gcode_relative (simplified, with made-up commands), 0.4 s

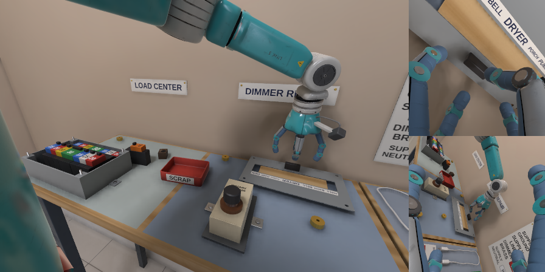R 402 -237 1166, 3 100 -7, 100 -3 4, 126, tips 0 -73 123, 72 0 123, 0 72 123, -72 0 123. L 616 226 929, 19 8 -98, -91 -36 -20, 27, tips 0 20 123, 50 0 128, 0 -20 123, -50 0 127. Base. Head 48 22. Camera 138 69 1152, 62 69 -37, 74 -67 0

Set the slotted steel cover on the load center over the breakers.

T2 G91 G1 X0.8 Y0.6 Z-4.1 A0.0 B0.0 C0.0 S26.3
T2 M100 (index) -7.0 0.0 -2.4
T2 M100 (ring) 7.4 0.0 -2.4
